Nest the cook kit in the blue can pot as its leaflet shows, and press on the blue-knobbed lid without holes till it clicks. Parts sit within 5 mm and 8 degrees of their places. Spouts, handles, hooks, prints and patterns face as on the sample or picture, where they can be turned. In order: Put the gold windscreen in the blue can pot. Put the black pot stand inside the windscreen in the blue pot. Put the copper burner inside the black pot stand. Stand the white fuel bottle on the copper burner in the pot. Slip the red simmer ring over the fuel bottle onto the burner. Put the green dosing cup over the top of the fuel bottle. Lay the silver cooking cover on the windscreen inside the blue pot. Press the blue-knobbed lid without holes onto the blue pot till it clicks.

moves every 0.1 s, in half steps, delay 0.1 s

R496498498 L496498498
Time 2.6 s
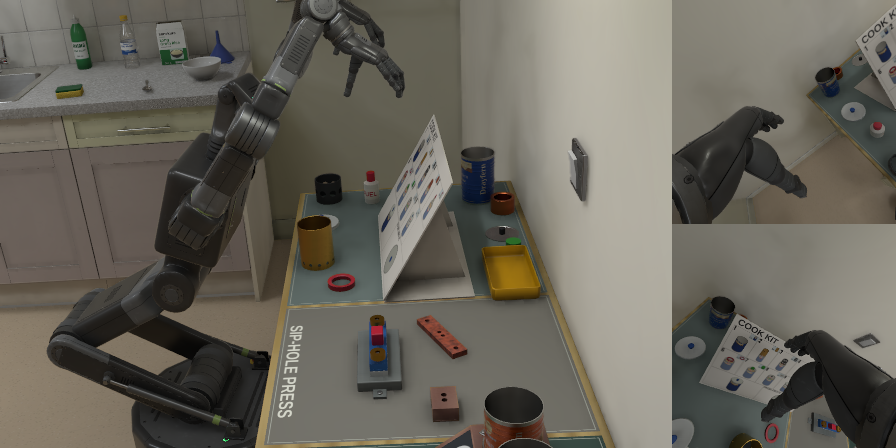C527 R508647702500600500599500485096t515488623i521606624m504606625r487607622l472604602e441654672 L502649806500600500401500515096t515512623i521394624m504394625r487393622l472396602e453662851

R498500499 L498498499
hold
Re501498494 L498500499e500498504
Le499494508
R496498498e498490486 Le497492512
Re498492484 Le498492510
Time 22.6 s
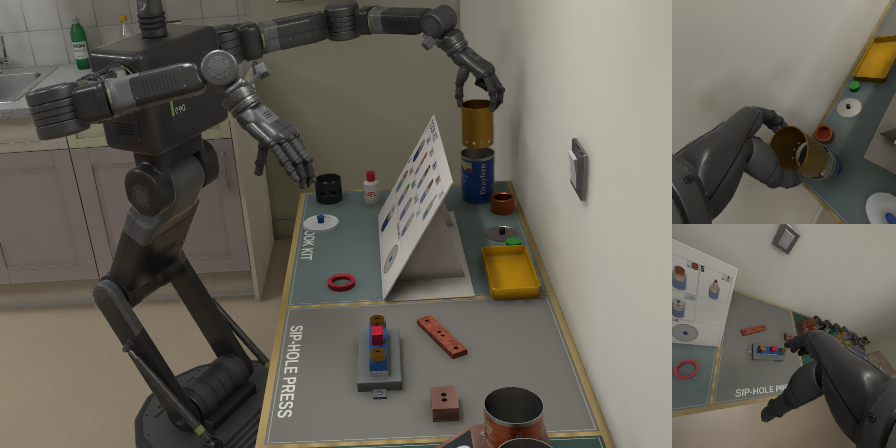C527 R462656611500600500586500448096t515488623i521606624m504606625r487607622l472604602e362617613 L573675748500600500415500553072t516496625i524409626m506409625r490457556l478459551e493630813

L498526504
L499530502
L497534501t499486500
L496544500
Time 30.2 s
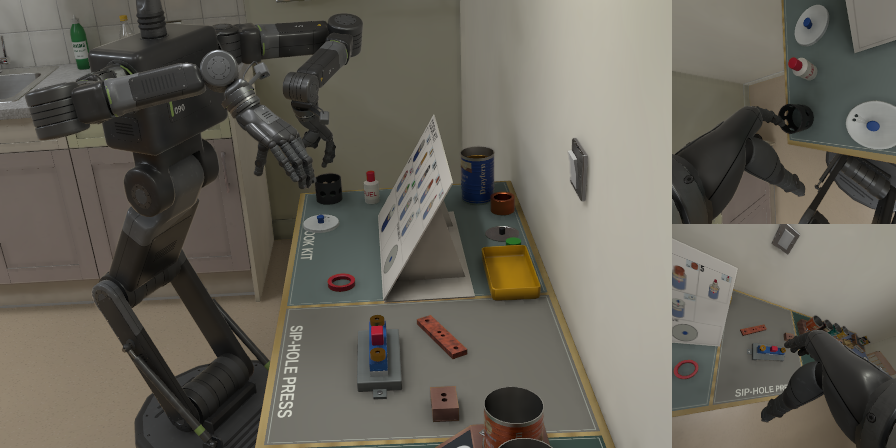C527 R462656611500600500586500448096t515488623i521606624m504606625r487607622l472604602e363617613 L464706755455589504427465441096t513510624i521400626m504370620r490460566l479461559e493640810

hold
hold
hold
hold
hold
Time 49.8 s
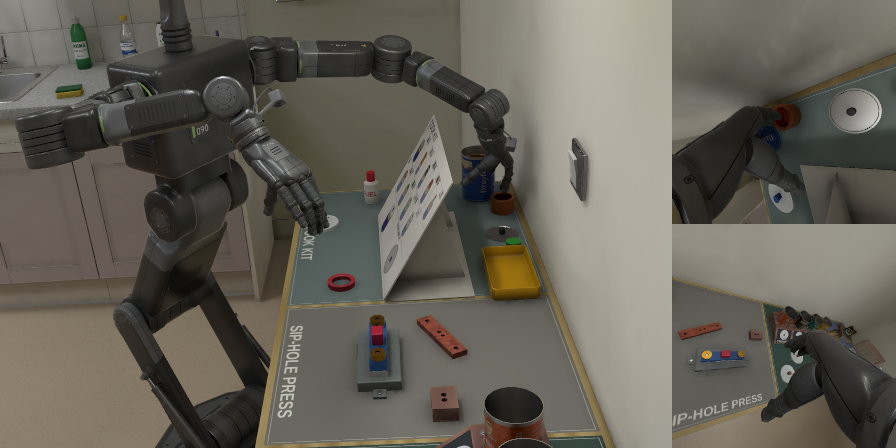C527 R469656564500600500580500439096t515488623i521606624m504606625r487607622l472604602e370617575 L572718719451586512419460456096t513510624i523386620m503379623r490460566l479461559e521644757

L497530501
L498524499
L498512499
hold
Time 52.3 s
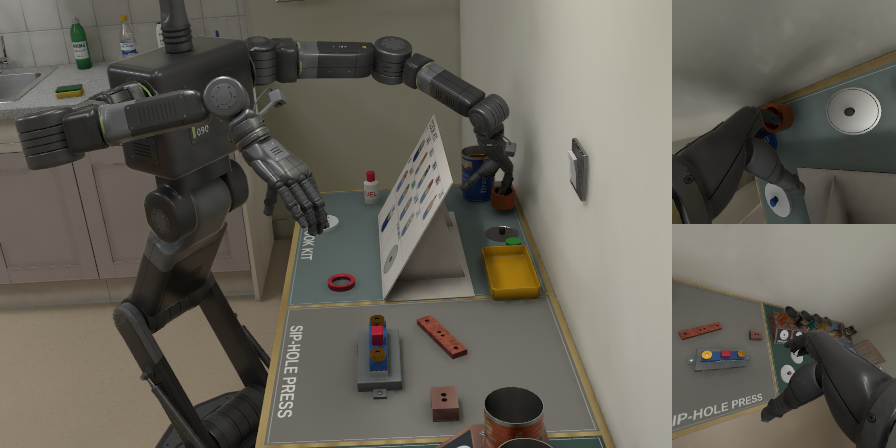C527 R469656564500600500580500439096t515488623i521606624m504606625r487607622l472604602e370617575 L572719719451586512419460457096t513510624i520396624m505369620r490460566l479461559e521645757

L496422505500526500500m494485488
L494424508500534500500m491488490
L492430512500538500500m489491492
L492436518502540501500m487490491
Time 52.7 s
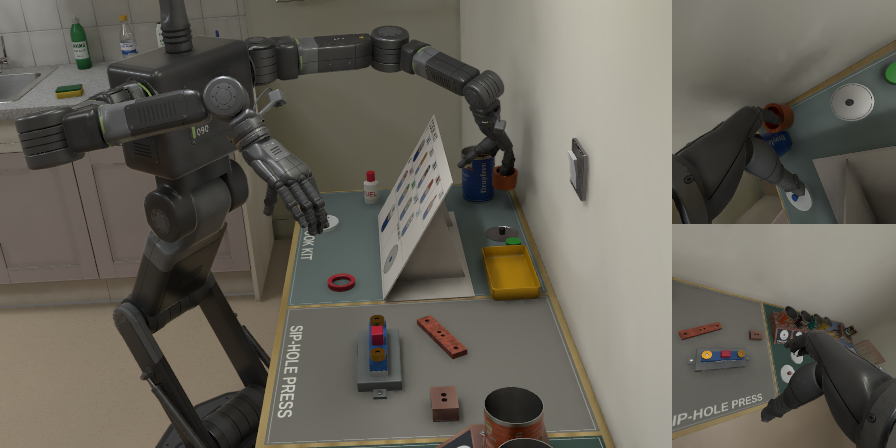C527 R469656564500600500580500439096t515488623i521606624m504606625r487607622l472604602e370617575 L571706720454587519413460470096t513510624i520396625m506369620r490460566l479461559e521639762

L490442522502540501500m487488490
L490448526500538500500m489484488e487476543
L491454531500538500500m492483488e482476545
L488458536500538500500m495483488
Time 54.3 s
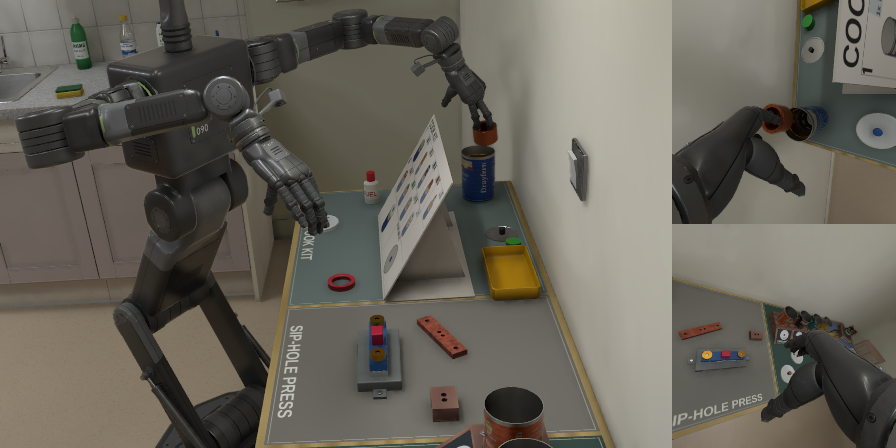C527 R469656564500600500580500439096t515488623i521606624m504606625r487607622l472604602e370617575 L564683756497586551433460563096t513510624i519396624m502370620r490460566l479461559e498634803

L491528531500516500500m493484488
L494524513m495483488
Lm497483488
L498502499m498483488
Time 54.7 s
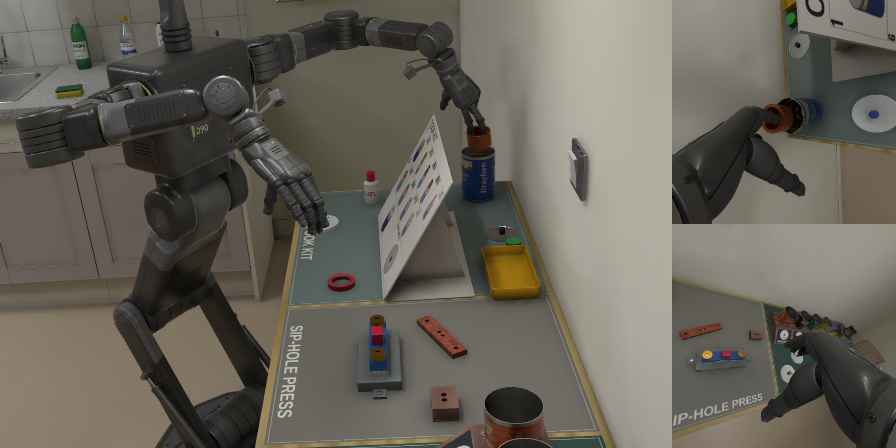C527 R469656564500600500580500439096t515488623i521606624m504606625r487607622l472604602e370617575 L562688762502586551440460569096t513510624i519396625m504369620r490460566l479461559e492635808

hold
Lm494484487
Lm491484487
Lm489484487
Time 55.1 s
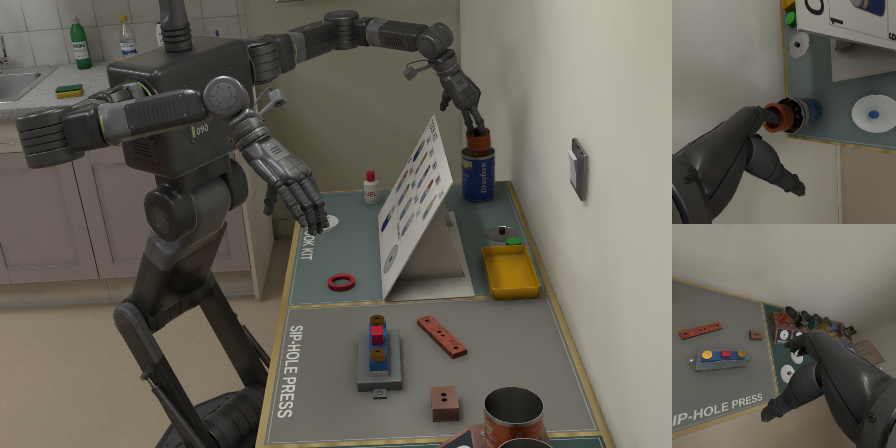C527 R469656564500600500580500439096t515488623i521606624m504606625r487607622l472604602e370617575 L563689762502586551440460569096t513510624i520396625m507368619r490460566l479461559e492635808

L496496498m487484487
Lm486484487
Lm486484487
hold
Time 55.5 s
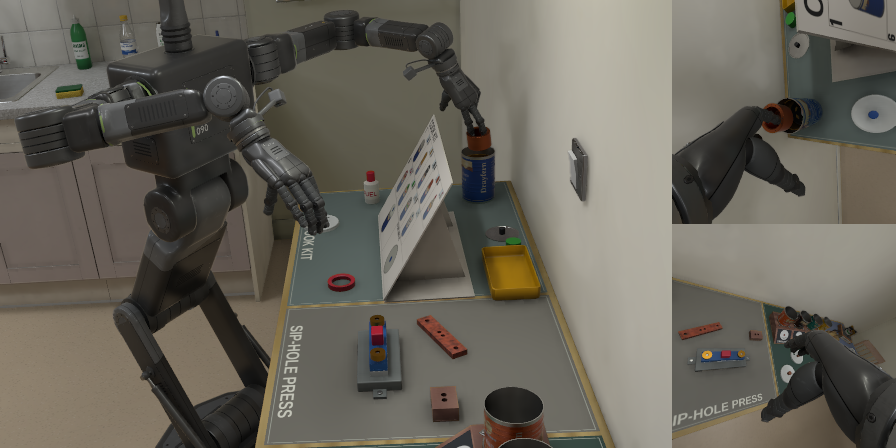C527 R469656564500600500580500439096t515488623i521606624m504606625r487607622l472604602e370617575 L562688762502586551440460569096t513510624i519396624m503369619r490460566l479461559e492635808

L498498499m490484487
Lm492484487
L498498499499502502500m494484487
L501502503494502508500m496483488
L505508504487500514500m498483488
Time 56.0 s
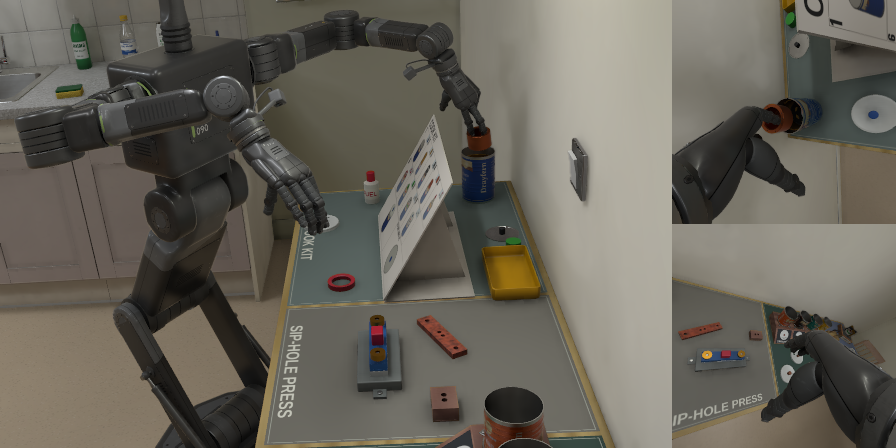C527 R469656564500600500580500439096t515488623i521606624m504606625r487607622l472604602e370617575 L562689762501586551440460569096t513510624i519396624m502370620r490460566l479461559e492635808

L505518504486500516500m498483488
L503526503490500513500m496484487
L499532502495500506500m493484487
L497538501m490484487
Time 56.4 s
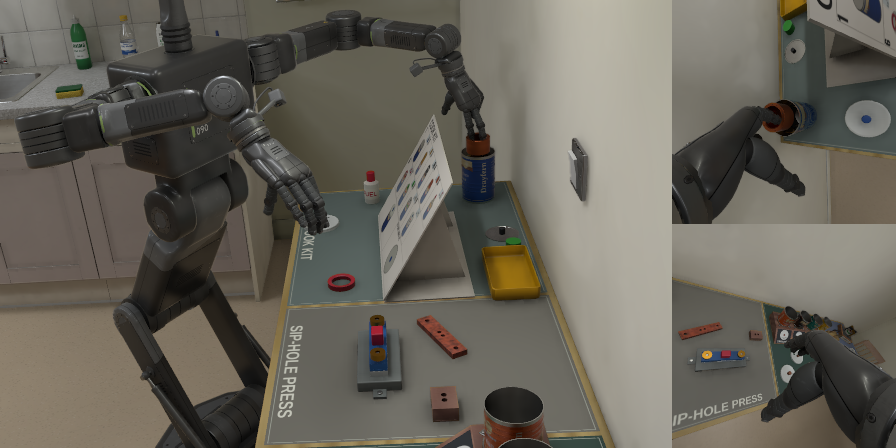C527 R469656564500600500580500439096t515488623i521606624m504606625r487607622l472604602e370617575 L563692763493590544444460573096t513510624i520396624m507368619r490460566l479461559e493635807

L498540499m487484487
L498540499m486484487
L498540499m486484487
L498540499m487484487
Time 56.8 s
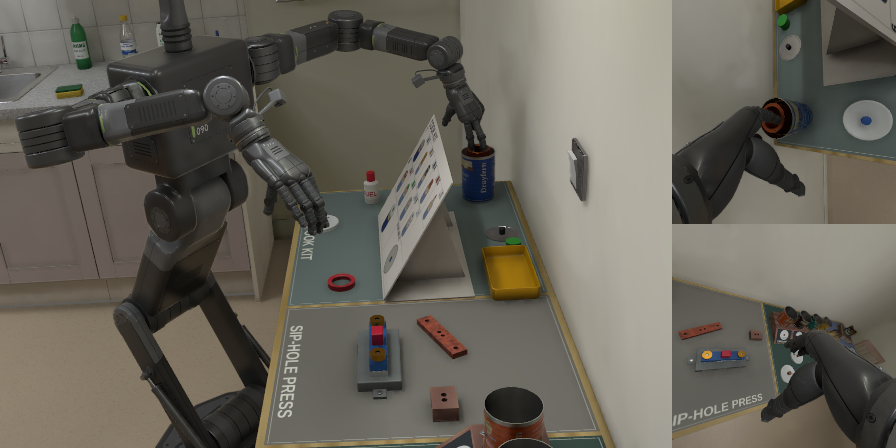C527 R469656564500600500580500439096t515488623i521606624m504606625r487607622l472604602e370617575 L563701763492590543444460573096t513510624i520395624m504368619r490460566l479461559e494635807

L498540499m488484487
L497538501m490484487
L497530501m493484488
L497524501m495484488
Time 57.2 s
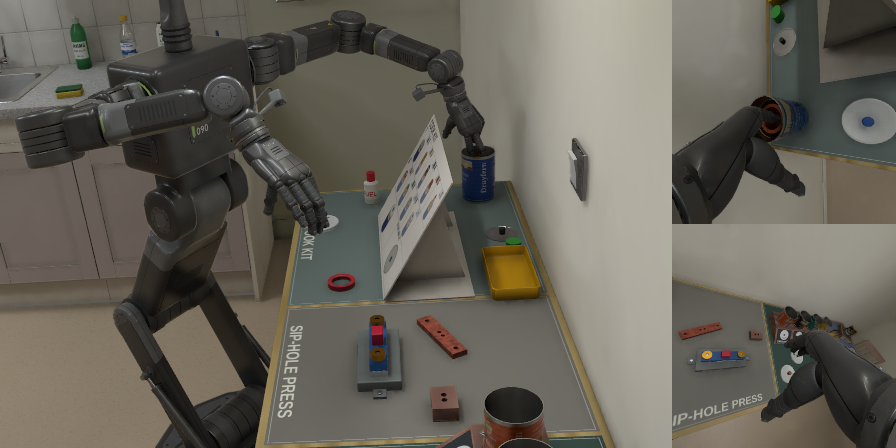C527 R469656564500600500580500439096t515488623i521606624m504606625r487607622l472604602e370617575 L563709763492590543445460573096t513510624i519395624m502369620r490460566l479461559e495636806

Lm496485488
Lm497487490
Lm497488490
Lm496486489
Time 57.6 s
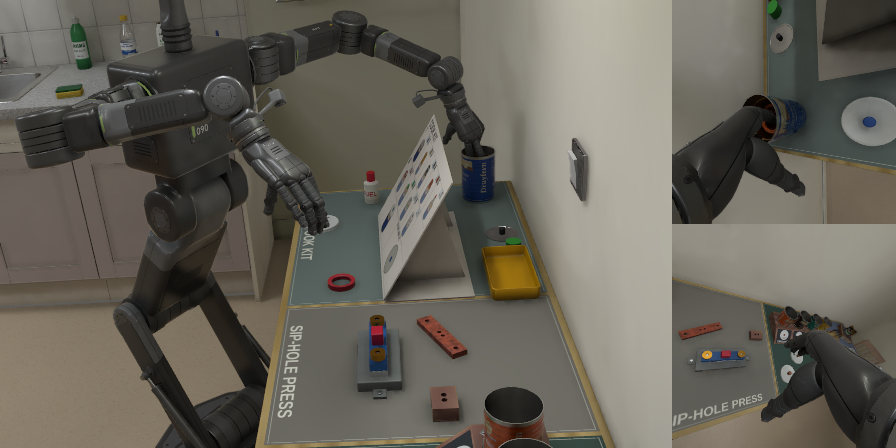C527 R469656564500600500580500439096t515488623i521606624m504606625r487607622l472604602e370617575 L563712763492590543444460573096t513510624i520396625m505369620r490460566l479461559e496636805

L498498499m494485489
Lm492483488
Li502494498m490489491
Li502489495m488493492
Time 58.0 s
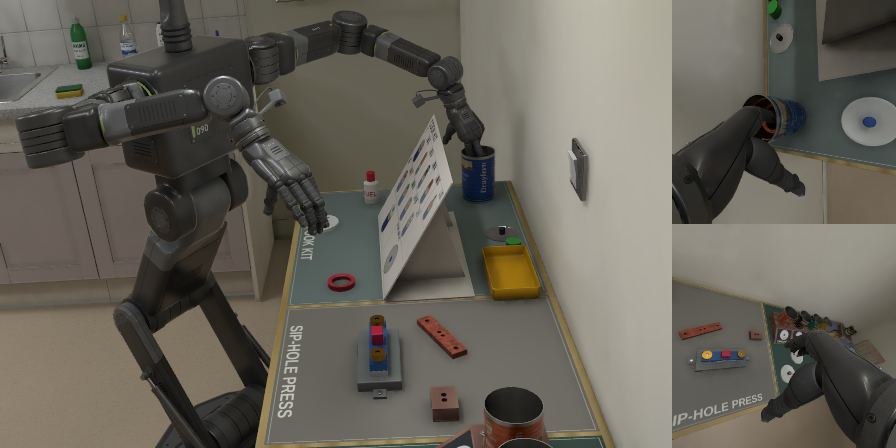C527 R469656564500600500580500439096t515488623i521606624m504606625r487607622l472604602e370617575 L563712763492590543444460573096t513510624i520397625m506370620r490460566l479461559e496636805

Li503490496m488495493
Li505492495m494501498
Li506491495m502506503
Li506494495m510510507
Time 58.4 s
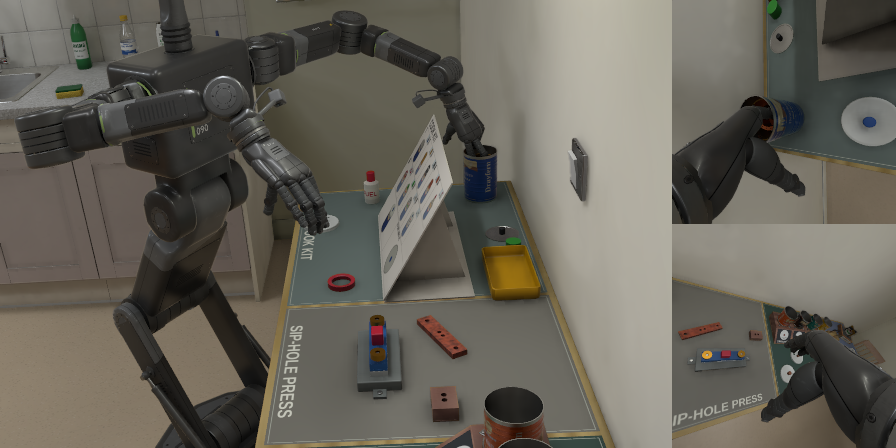C527 R469656564500600500580500439096t515488623i521606624m504606625r487607622l472604602e370617575 L563712763492590543444460573096t513510624i521383619m497367615r490460566l479461559e496636805

Li504490493m513507507
Li498493495m507503504
Li496497498m500498499
Li496501501m496497498
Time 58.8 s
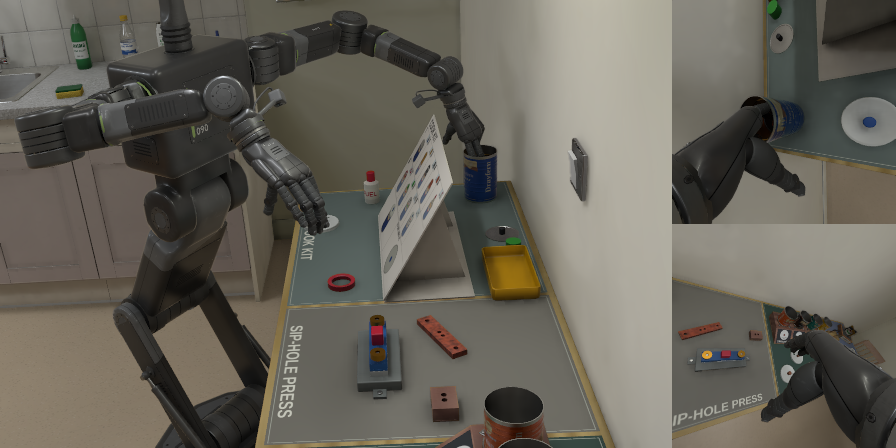C527 R469656564500600500580500439096t515488623i521606624m504606625r487607622l472604602e370617575 L563712763492590543444460573096t513510624i527371611m508375622r490460566l479461559e496636805

Li498502502m497497498
hold
hold
L498486499
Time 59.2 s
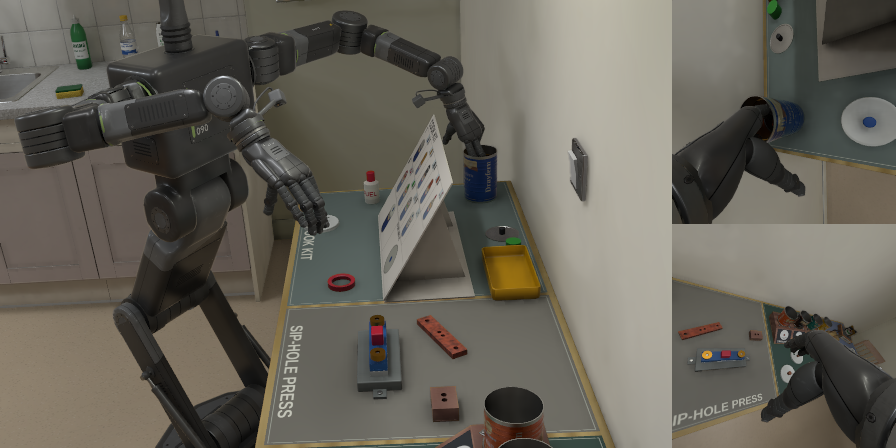C527 R469656564500600500580500439096t515488623i521606624m504606625r487607622l472604602e370617575 L563712763492590543444460573096t513510624i523372612m504372620r490460566l479461559e496636805

L498470499
L498446499
L498430499
L498420499
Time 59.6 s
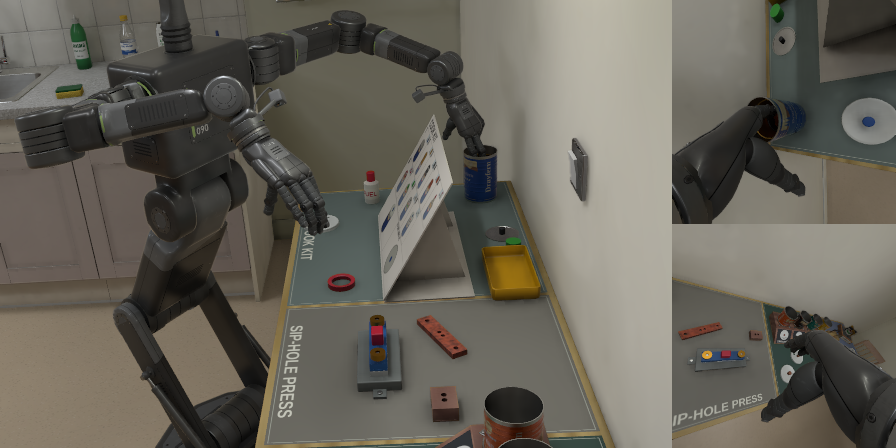C527 R469656564500600500580500439096t515488623i521606624m504606625r487607622l472604602e370617575 L563708763492590543444460573096t513510624i523373613m504372620r490460566l479461559e495636806

L496420498i501501500
L498436499
L498456499
L497476501
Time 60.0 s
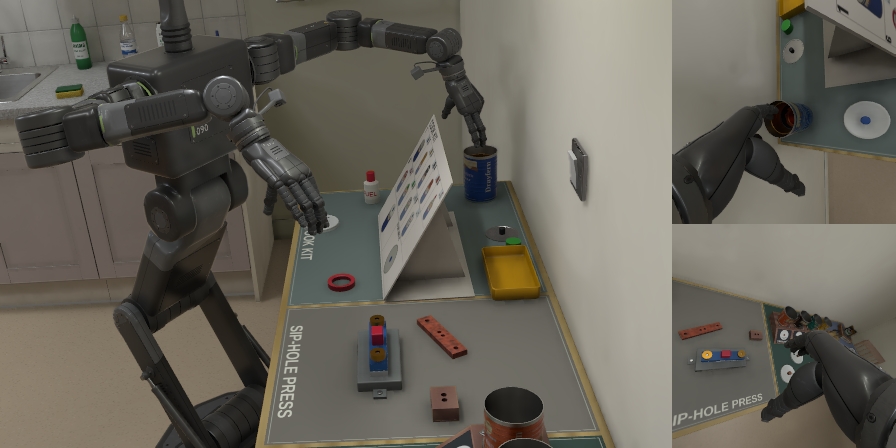C527 R469656564500600500580500439096t515488623i521606624m504606625r487607622l472604602e370617575 L563693763493590543444461573096t513510624i524374613m504372620r490460566l479461559e493635807

hold
Li500500501
hold
hold
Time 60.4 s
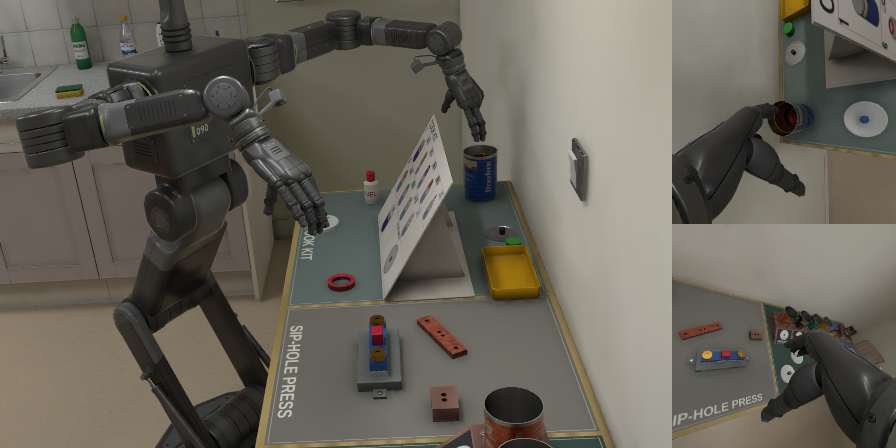C527 R469656564500600500580500439096t515488623i521606624m504606625r487607622l472604602e370617575 L563690763492590543444460573096t513510624i524373613m504372620r490460566l479461559e493635807

Li499501501m500501500
Lt501501500i497506504m499519505
Li494513507m500561496
Lt502502500i493517509m501575471
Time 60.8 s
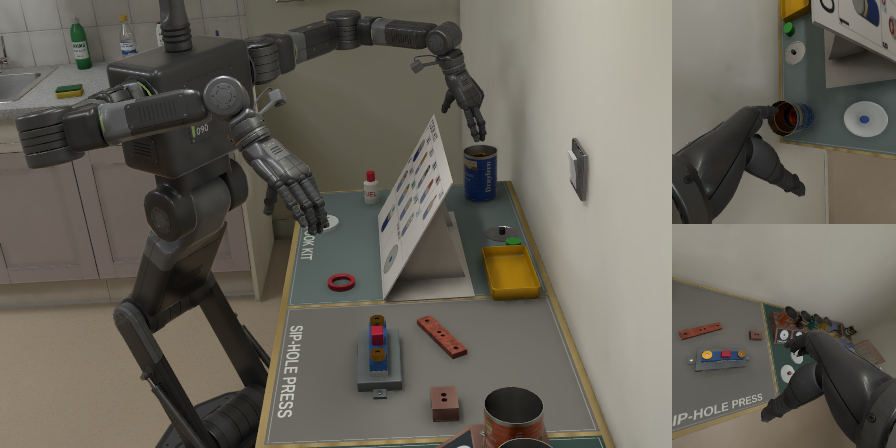C527 R469656564500600500580500439096t515488623i521606624m504606625r487607622l472604602e370617575 L563690763492590543444460573096t513510624i523375615m504377622r490460566l479461559e493635807

Li494514506m502557452
Li497508503m502524463
Lt500501500m501506484
Lm500502493
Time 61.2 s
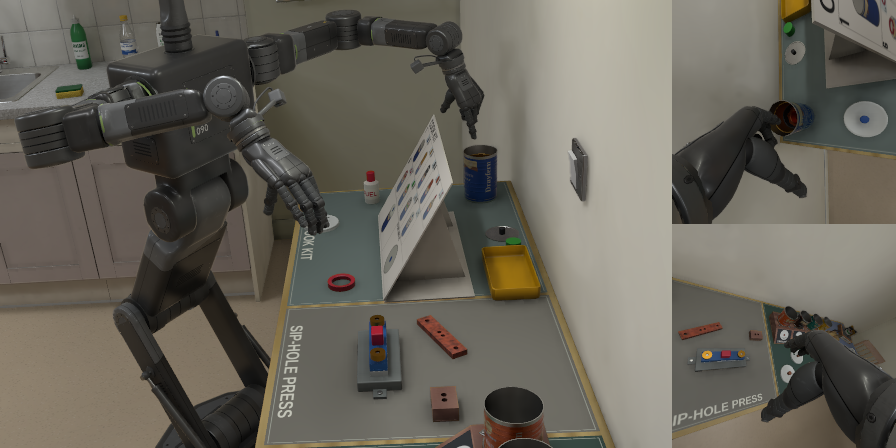C527 R469656564500600500580500439096t515488623i521606624m504606625r487607622l472604602e370617575 L563690763492590543444460573072t515512623i515393623m506455581r490460566l479461559e493635807

Lm500500495
Lm500500497
hold
hold
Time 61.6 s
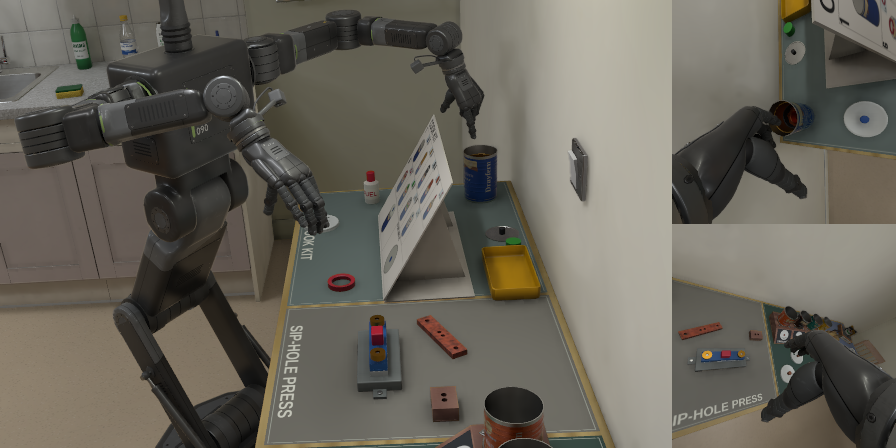C527 R469656564500600500580500439096t515488623i521606624m504606625r487607622l472604602e370617575 L563690763492590543444460573072t515513623i515394623m506457575r490460566l479461559e493635807

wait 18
L486502498497502501500t500494502i500510502
L470506498496504500500t500489502i500516502
L447512496491510500500t500487501i500517501
L426516493487516501500t500489500i500512500
L410520490481522503500t500491499i500512500
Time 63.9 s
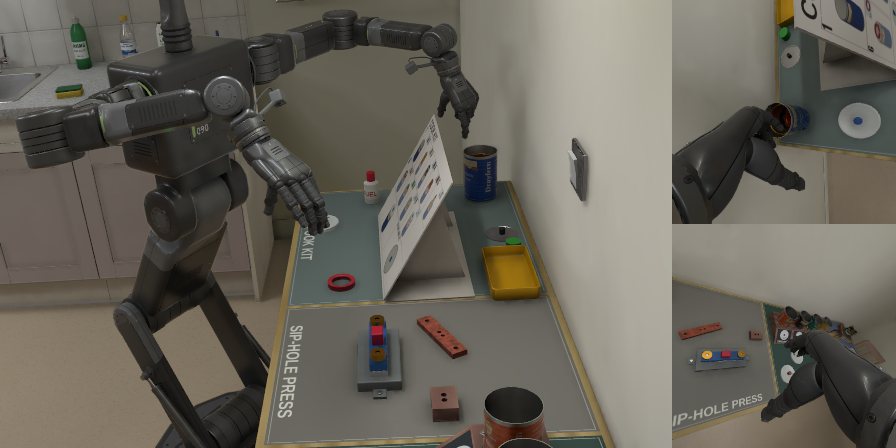C527 R469656564500600500580500439096t515488623i521606624m504606625r487607622l472604602e370617575 L558692763494591541447462576054t515502625i515410625m506457575r490460566l479461559e490635810

L403522491477526503500t500490500i500513500
L403522491475528502500t500488500i500512500
L407520491475528502500t500489500i500505500e424504536
L409520492474528504500t500490500i500504500e427508531
